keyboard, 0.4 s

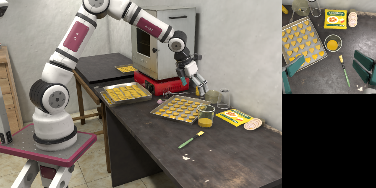R 227 426 1141, 35 91 21, 51 1 -86, 120. Camera 619, -1 36 93, 100 3 0

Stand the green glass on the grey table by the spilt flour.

> d26 f41 w8 e1 j1
